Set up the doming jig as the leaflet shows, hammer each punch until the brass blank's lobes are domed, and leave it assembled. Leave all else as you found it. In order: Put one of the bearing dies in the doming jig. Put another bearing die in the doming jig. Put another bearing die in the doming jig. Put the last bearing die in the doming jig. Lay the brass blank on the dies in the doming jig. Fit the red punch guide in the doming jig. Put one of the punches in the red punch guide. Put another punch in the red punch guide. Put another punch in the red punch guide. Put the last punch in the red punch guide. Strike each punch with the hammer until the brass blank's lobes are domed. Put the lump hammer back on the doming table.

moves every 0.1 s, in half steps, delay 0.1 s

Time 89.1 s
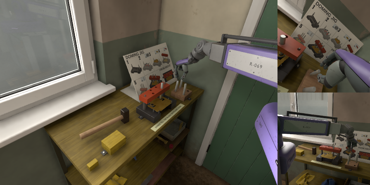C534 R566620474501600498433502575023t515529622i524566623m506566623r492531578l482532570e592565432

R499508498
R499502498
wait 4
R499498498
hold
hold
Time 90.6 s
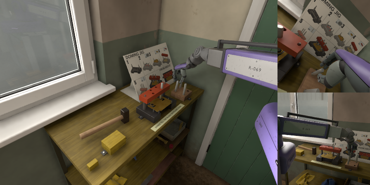C534 R566628475501600499434502575023t515529622i524566623m506566623r492531578l482532570e591571433

hold
R500498500500498500500
R500498500
hold
Rt500501500m500498500
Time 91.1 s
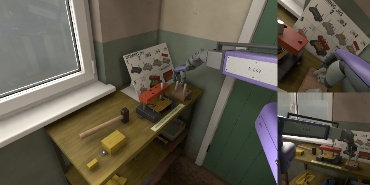C534 R565629475501600498433502574023t515529622i524566623m506566623r492531578l482532570e591572433

Rt500505500i500496500m500495500
Rm500495500
Rt500504500i500496500m500495500
Rt500504500i500496499m500495500
Rt500504500i500496499m500496500
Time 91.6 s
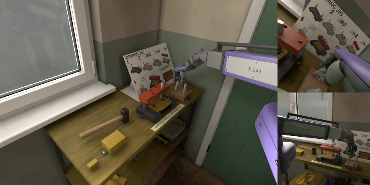C534 R565629475501600499433502574012t515534622i524562623m506559623r492531578l482532570e591572433

Rt500504500
Rt500499500m500499500
Ri500501500
hold
hold
